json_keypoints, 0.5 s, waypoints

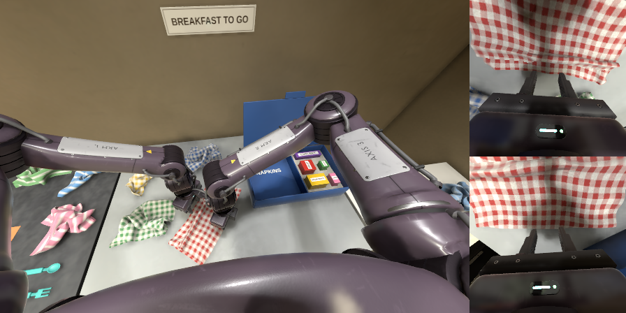R 317 0 47, 0 0 -100, 87 -49 0, 44. L 388 121 48, 0 0 -100, -87 49 0, 44. Base. Head -8 52. Camera 131 -10 670, 61 -9 -79, -14 -99 0
{"right": {"points": [317.0, 0.1, 167.1, 289.3, 15.6, 47.1, 344.8, -16.0, 47.2]}, "left": {"points": [388.2, 121.6, 167.7, 359.7, 137.0, 47.8, 415.6, 105.6, 47.6]}, "base": [0.0, 0.0, 0.000], "head": [-0.139, 0.906]}

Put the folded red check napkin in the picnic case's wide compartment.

{"right": {"points": [317.2, -0.3, 135.8, 289.8, 15.4, 15.7, 345.3, -16.2, 15.9]}, "left": {"points": [387.5, 122.2, 134.4, 359.5, 137.3, 14.3, 415.4, 106.0, 14.4]}, "base": [0.1, 0.0, 0.000]}
